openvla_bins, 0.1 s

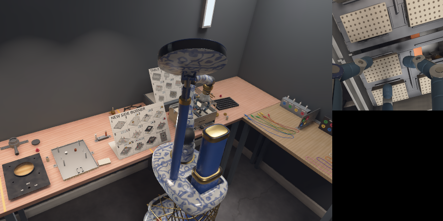R 267 -8 1960, -19 81 55, 20 -52 83, 57, tips 0 -36 146, 31 18 147, -32 18 147. Base. Camera 1202, 8 -82 -57

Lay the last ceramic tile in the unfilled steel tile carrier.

124 120 116 129 124 125 103 128 127 128 128 128 128 128 128 128 128 128 128
